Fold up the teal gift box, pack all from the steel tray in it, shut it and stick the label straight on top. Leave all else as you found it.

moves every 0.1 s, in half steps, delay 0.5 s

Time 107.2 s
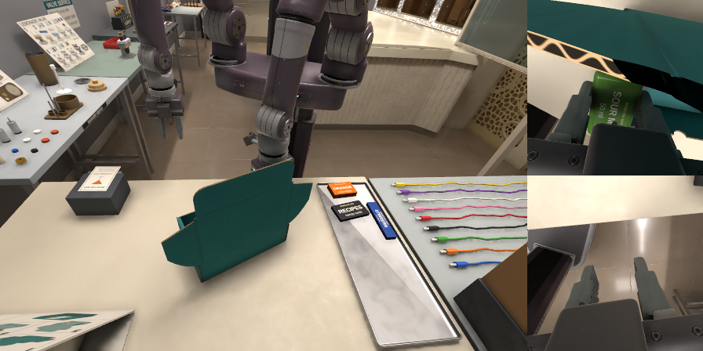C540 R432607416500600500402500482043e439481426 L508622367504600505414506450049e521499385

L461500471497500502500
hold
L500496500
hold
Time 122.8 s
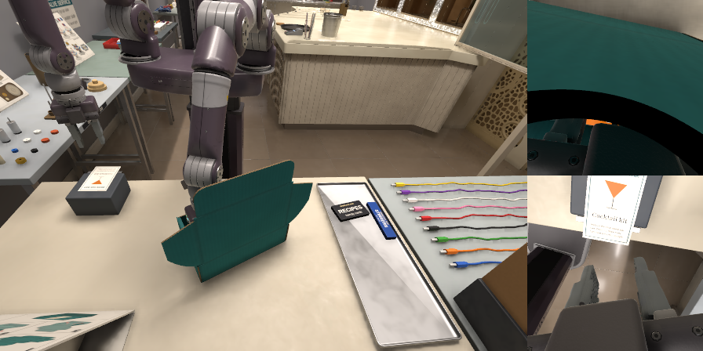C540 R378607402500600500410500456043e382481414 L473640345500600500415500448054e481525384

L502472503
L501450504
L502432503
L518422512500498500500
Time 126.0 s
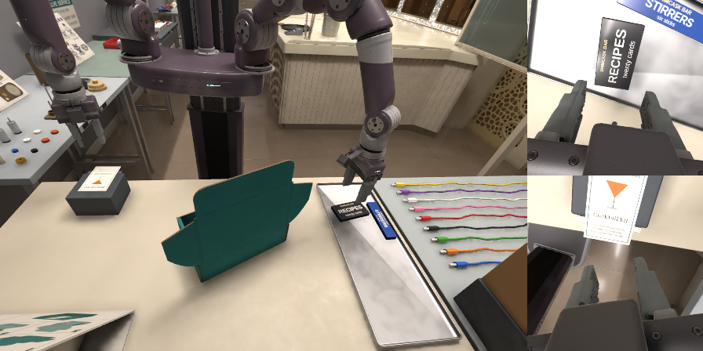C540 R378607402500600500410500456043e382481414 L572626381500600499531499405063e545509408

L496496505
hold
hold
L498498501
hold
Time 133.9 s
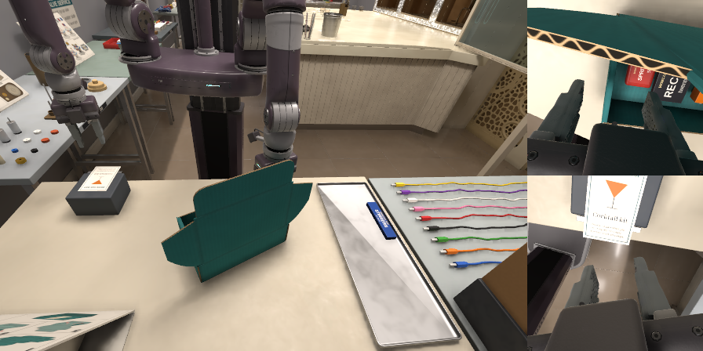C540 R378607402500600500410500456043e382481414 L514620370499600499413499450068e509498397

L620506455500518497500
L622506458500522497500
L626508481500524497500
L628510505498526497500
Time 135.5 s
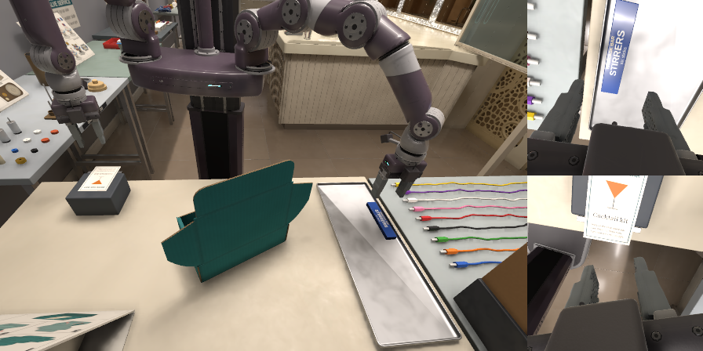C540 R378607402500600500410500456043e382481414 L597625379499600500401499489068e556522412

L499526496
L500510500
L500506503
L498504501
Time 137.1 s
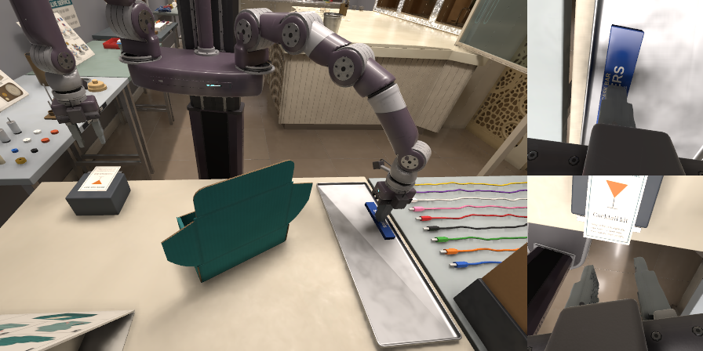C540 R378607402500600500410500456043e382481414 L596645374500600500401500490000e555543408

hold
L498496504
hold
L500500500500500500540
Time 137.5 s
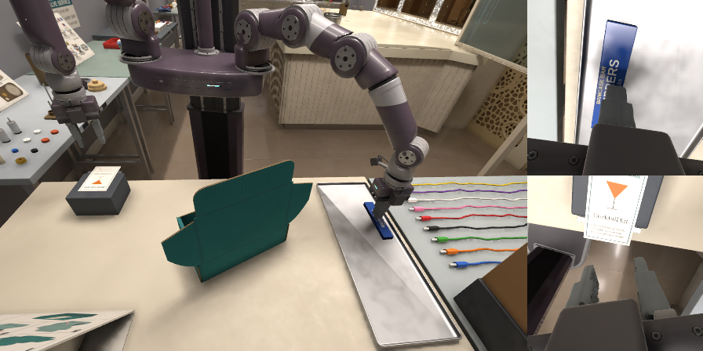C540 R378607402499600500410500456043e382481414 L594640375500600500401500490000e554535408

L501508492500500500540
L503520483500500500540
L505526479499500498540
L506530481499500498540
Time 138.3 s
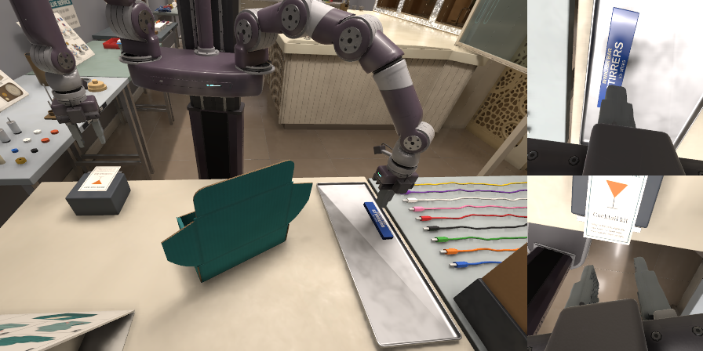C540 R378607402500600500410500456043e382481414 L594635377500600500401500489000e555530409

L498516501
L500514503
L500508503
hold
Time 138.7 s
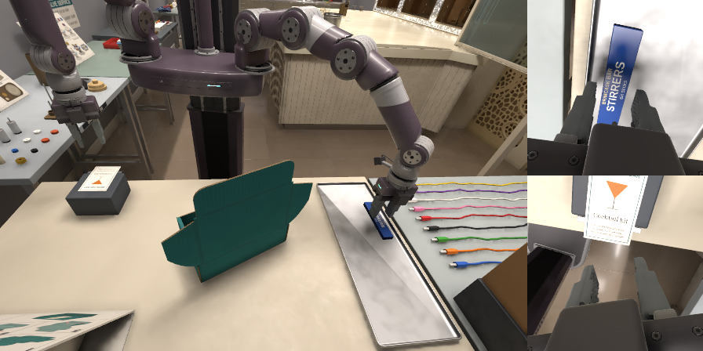C540 R378607402500600500410500456043e382481414 L595641374499600501401500490042e555540408

hold
hold
L498496501500500500460
L498496501500500500460
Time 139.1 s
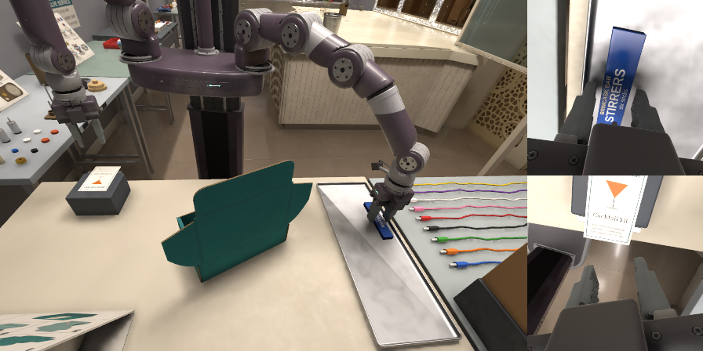C540 R378607402500600500410500456043e382481414 L595646374500600500401500490042e555544408

L498498501499500498460
hold
L492472503
L484426501498498501500
L459404497498492501500
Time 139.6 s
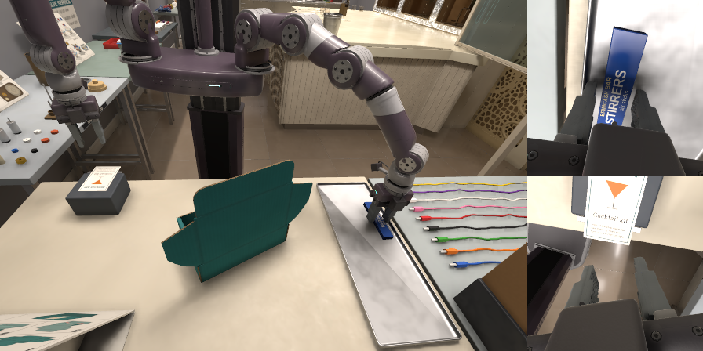C540 R378607402500600500410500456043e382481414 L595647374500600500401500490040e555545408

L421422495501484502500
L394444491501480502500
L383454489501478502500
L380460496501478502500
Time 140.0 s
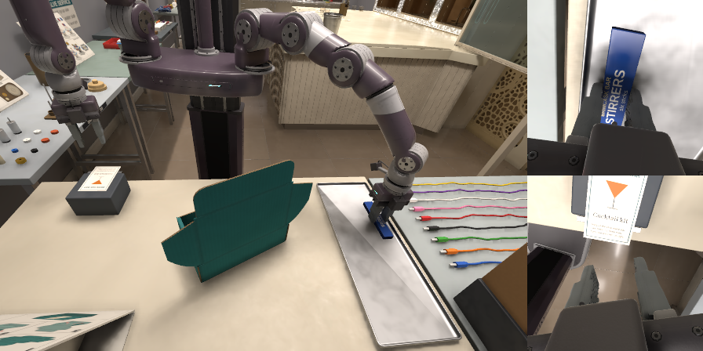C540 R378607402499600500410500456043e382481414 L595645374500600500401500490028e554542408

L382466509501480502500
L387472530500480503500
L392482551500482503500
L393490560502484503500
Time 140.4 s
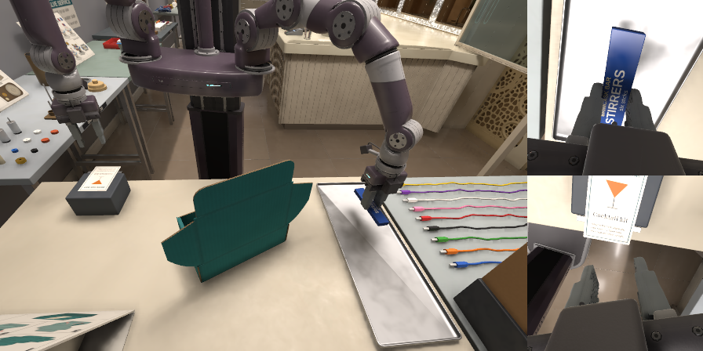C540 R378607402499600500410500456043e382481414 L584630373501600499402501481028e548519405

L391494557506484505500
L390498531508486504500
L387504491504490502500
L388506461500492500500
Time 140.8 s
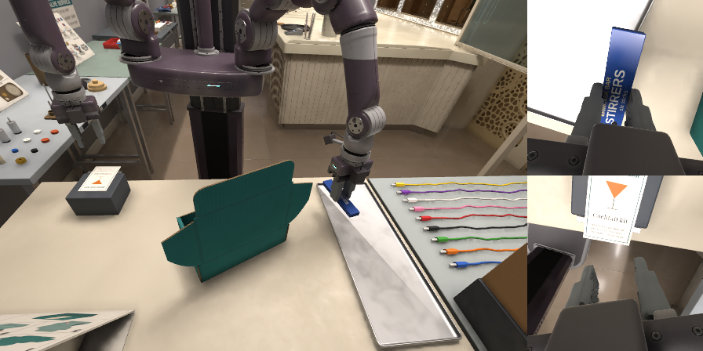C540 R378607402500600500410500456043e382481414 L556622374501600499407501465028e534505404

L392508446497494500500
L393508438496494501500
L394508435494494502500
L417504451
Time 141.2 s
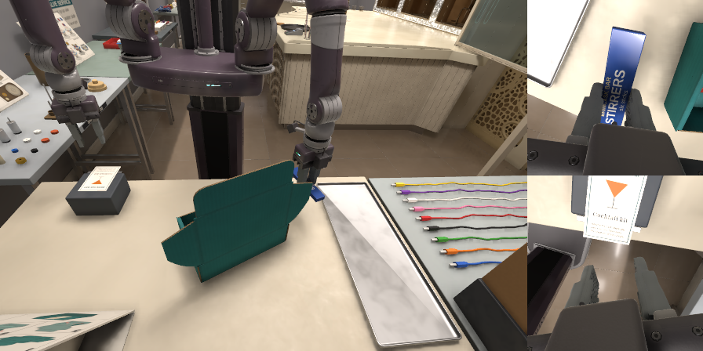C540 R378607402500600500410500456043e382481414 L533621384500600502411501454028e523498404

L458502478497498502500
hold
L500498500
hold
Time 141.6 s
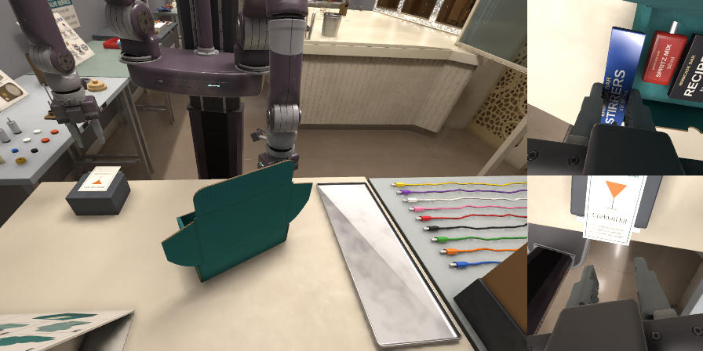C540 R378607402500600500410500456043e382481414 L511623373501600502414502449028e506500397

hold
hold
L502498499
hold
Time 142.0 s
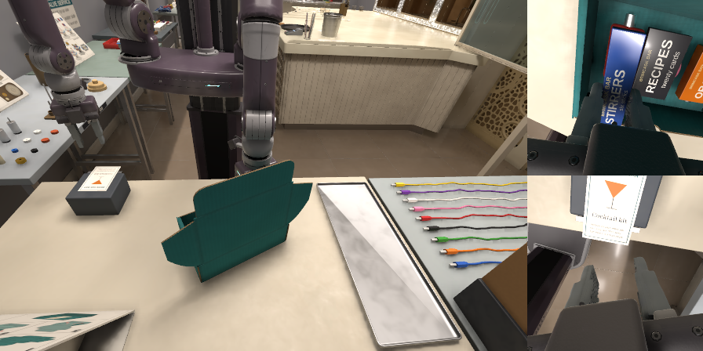C540 R378607402500600500410500456043e382481414 L500624366500600500415500447028e498502394

hold
hold
L509522491
L517548483
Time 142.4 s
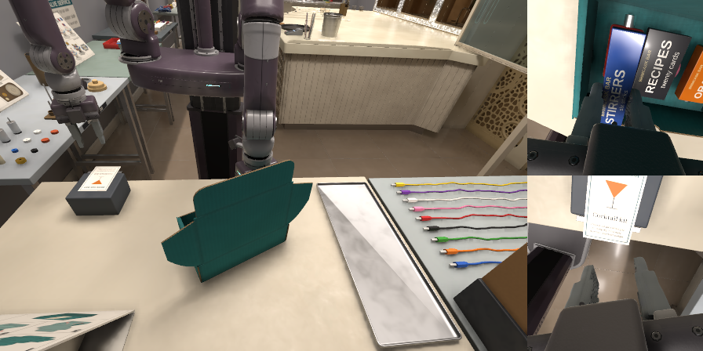C540 R378607402500600500410500456043e382481414 L500624366500600500415500448028e498502394

L514562485
L505564494
L501554502
L501540504
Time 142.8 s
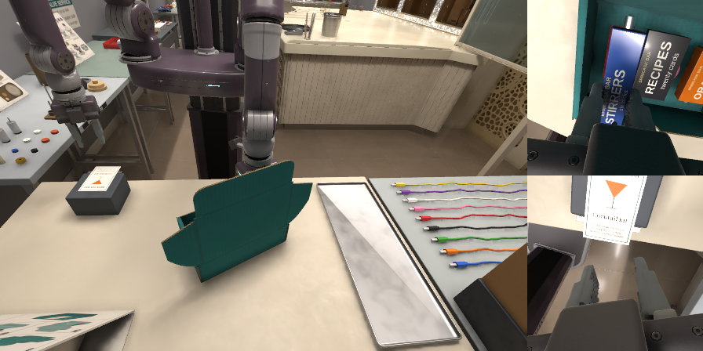C540 R378607402500600500410500456043e382481414 L500624366500600500415500448028e499502394

L500526503
L501516502
L501508502
hold
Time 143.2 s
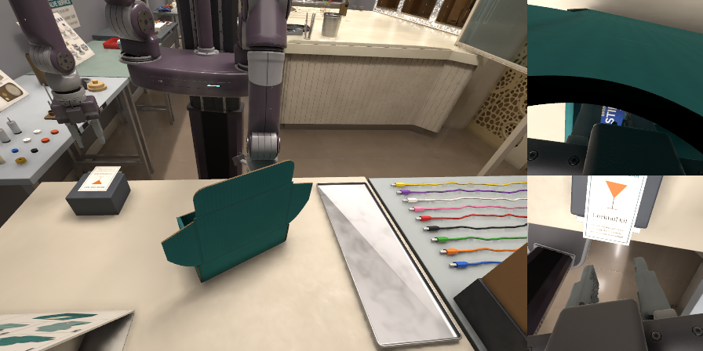C540 R378607402500600500410500456043e382481414 L503636363500600500415500448028e500513389

hold
L500500500500500500500
hold
hold
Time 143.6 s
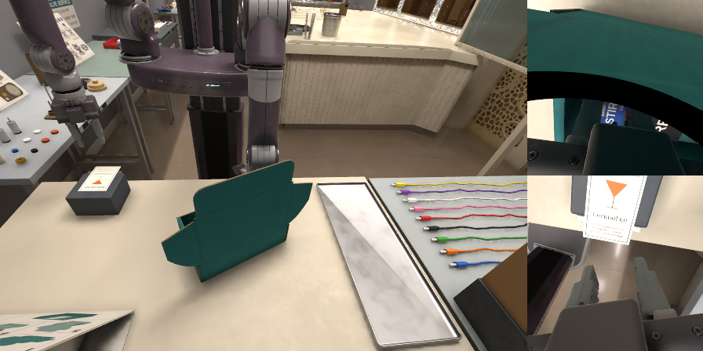C540 R378607402500600500410500456043e382481414 L503642363500600500415500448028e501519388

L501500502
L500498503
hold
hold
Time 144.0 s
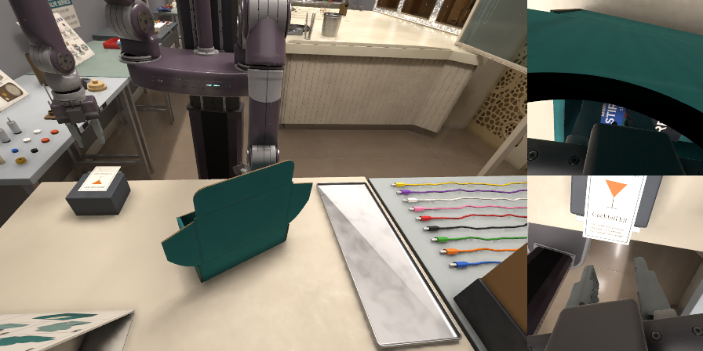C540 R378607402500600500410500456043e382482414 L503642363500600500415500448028e501519388

L501498502
L501498502500500500510
L501498502500500500509
hold
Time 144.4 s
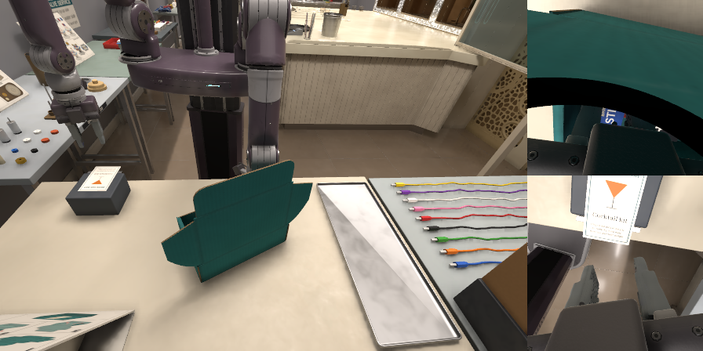C540 R378607402500600500410500456043e382481414 L502642363500600500415500448028e501519388

L501490502
L500476503499500498500
L501452504
L501428504
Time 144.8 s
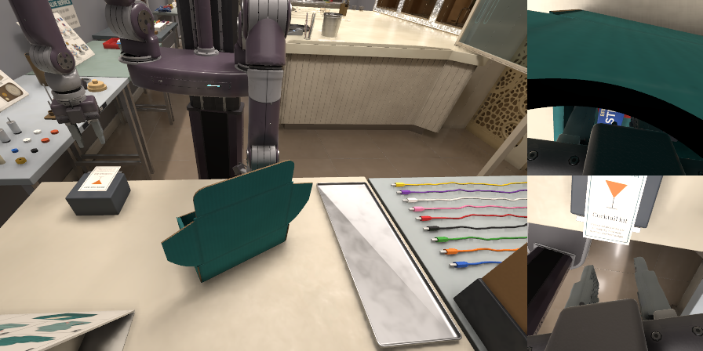C540 R378607402500600500410500456043e382481414 L503642363500600500415500448038e501519388

L495416511
L488416521
L489440520
L495474511
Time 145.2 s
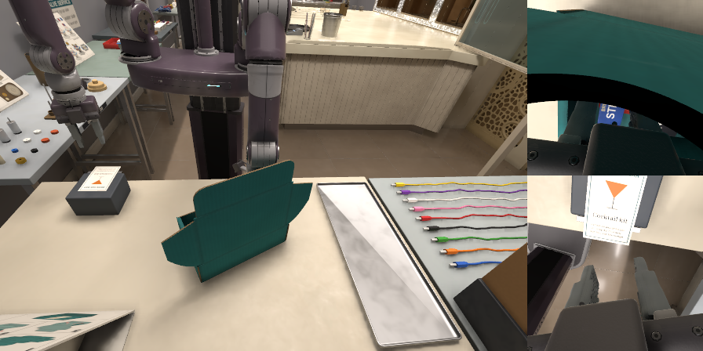C540 R378607402500600500410500456043e382481414 L503638363500600500415500448037e500517388

L498494504
hold
hold
B501499504
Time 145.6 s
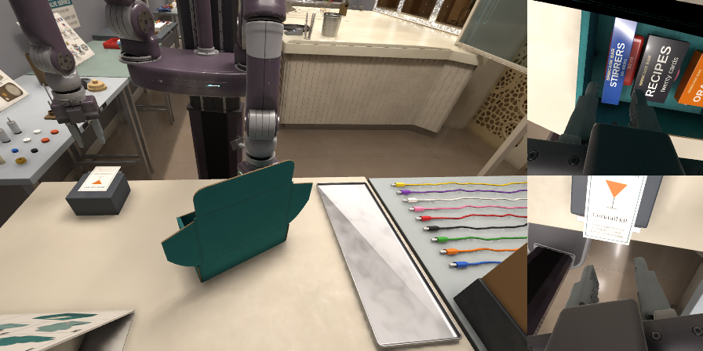C540 R378607402500600500410500456043e382481414 L501623365501600499415500448037e499502394

B503496513
B506492526
B509488539
B512484551
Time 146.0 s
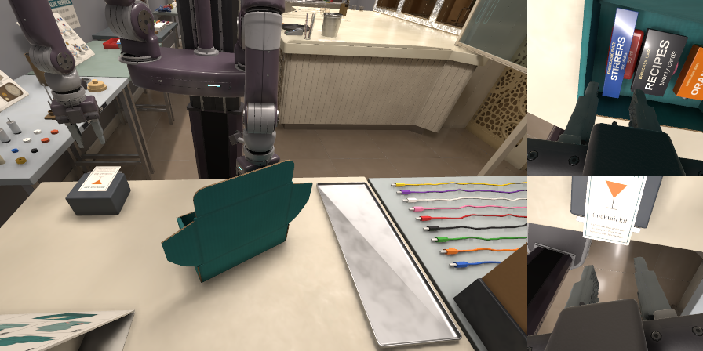C540 R378607402500600500410500456043e382481414 L501620366500600500415500448037e499499396

B514482560
B516480568
L501498502 B517478573
B518477576
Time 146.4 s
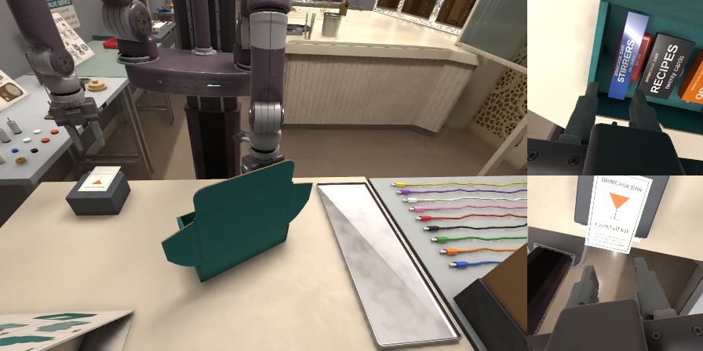C540 R380607397500600500413499451043e383481410 L504620368500600500418500443037e500499396

B518478576
B518478573
B516480568
B514482561
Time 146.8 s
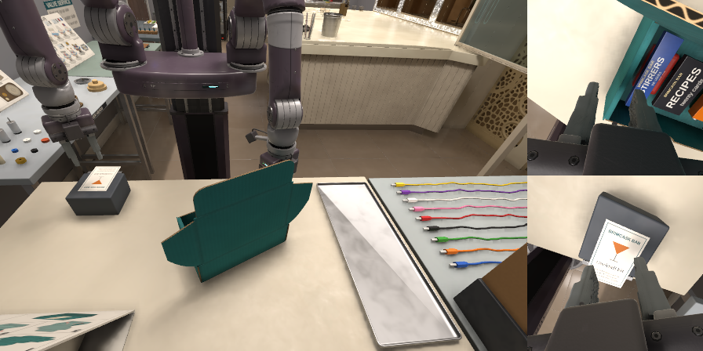C540 R387607379500600500423500436043e388481394 L515620374500600500430500429037e506499401

B512485552
B510487541
B507491528
B503496514
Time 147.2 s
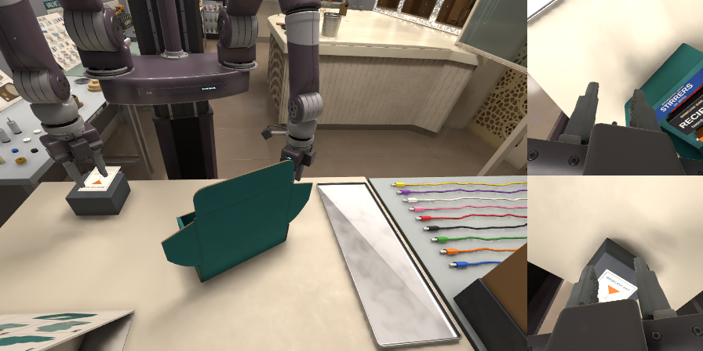C540 R401607361500600500439500421043e398481375 L527620383500600500447500415037e511499408

hold
hold
hold
hold
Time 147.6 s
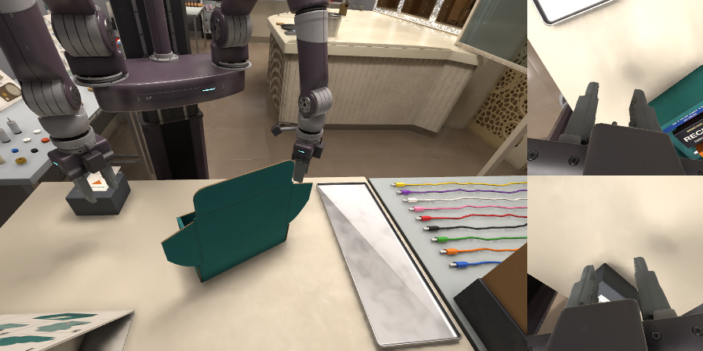C540 R412607350500600500451500413043e408481363 L533620391500600500460500408037e514499414

hold
hold
hold
hold
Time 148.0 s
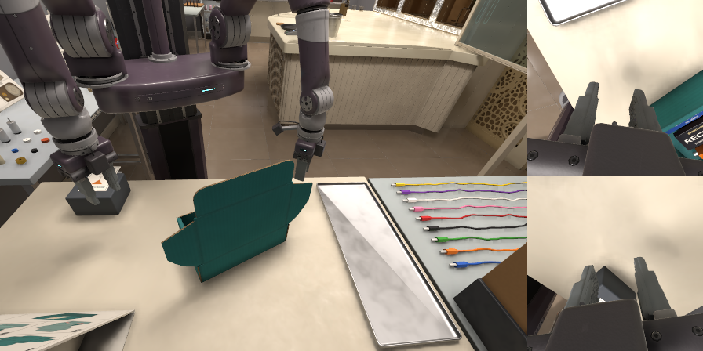C540 R413607350500600500452500412043e409481362 L534620392500600500461500408037e515499415

R532492465500520500460 L498478490500522500463
R564486428500540500460 L493456476500546500500
R581484414500548500463 L493448469500554500500
R581484414500548500500 L494448467501554502500
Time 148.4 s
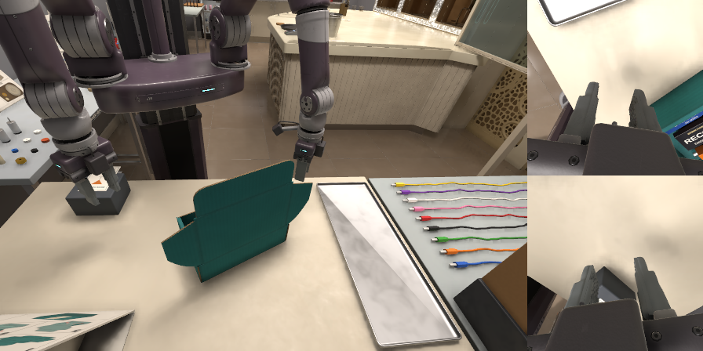C540 R413607350500600500452500412043e409481362 L534620392500600500461500408037e515499415

R581482414499544498500 L497450458501552502500
R581484414499538498500 L502454447500548500500
R580490412497524500500 L513468428500532500500
R575496418497512500500 L522484419500514500500
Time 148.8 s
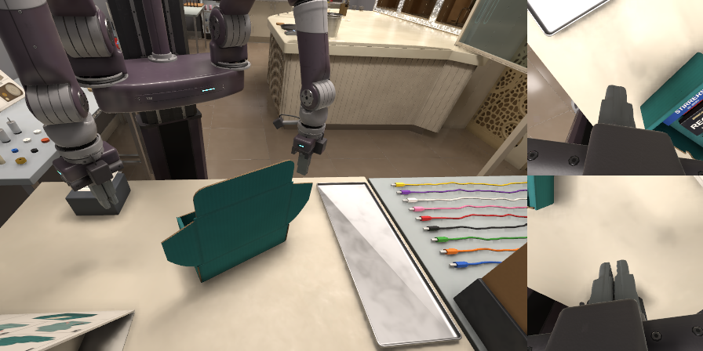C540 R420606343500600500440500420006e413482361 L533616390501600500447500415000e513496415

R549498448 L517496447
L507500483498500501500
hold
R496496505
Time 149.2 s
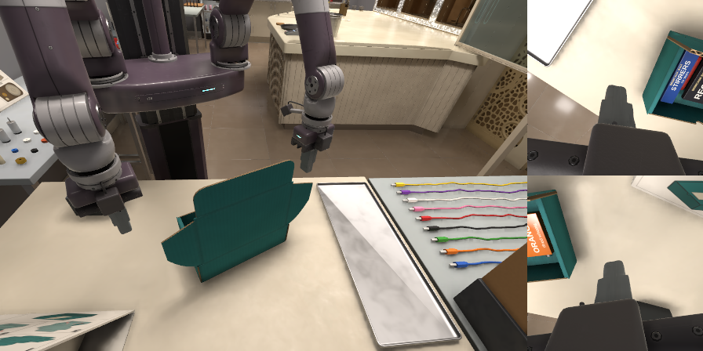C540 R437603324500600501418500443000e421487358 L533606380501600500419501442000e509492414

hold
hold
R502500499
R500500500 L500500500
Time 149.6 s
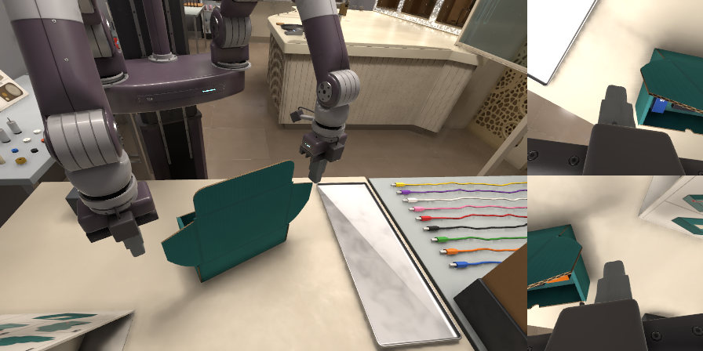C540 R448602312500600500415500448000e426494355 L537604368500600501415500447000e510496409

hold
hold
hold
hold
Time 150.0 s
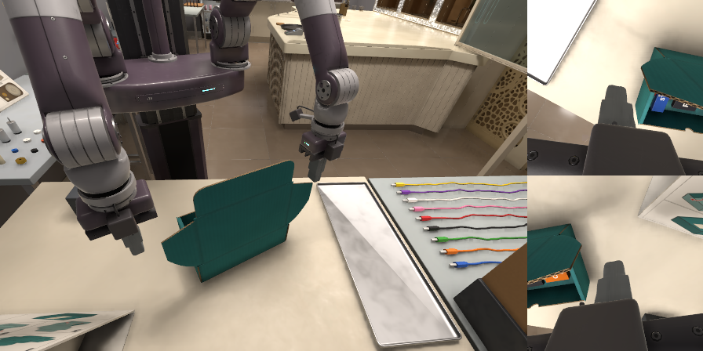C540 R448602313500600500415500447000e426494355 L536604369500600500415500447000e510496409

R529498489 L506496474500502500500
R555496481 L510494452
R551496489500502500500 L499498457
R531498505 L484500477
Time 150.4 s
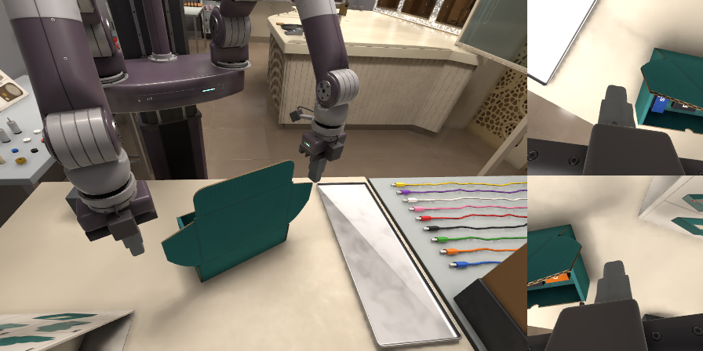C540 R448602313500600500415500447000e426494355 L536604368500600500415500447000e510496409

R510498518 L480496499
R497496524 L480496514
R494496526 L480496517
R495498528 L479498515
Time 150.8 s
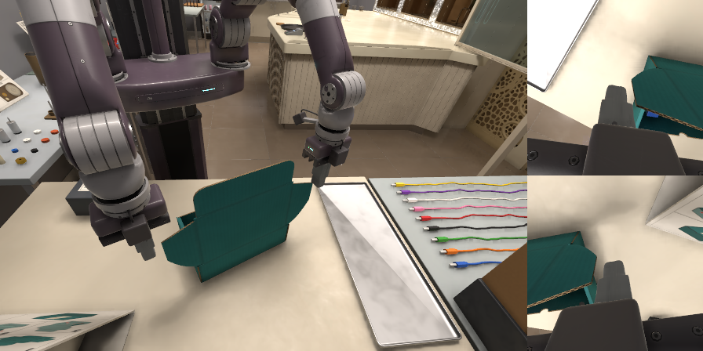C540 R454602311500600500415500447000e429497354 L538603363500600500415500448000e510499407

R498498528 L477498516
R500498532 L473498517
R502496535 L467496516
R502496538 L464496515
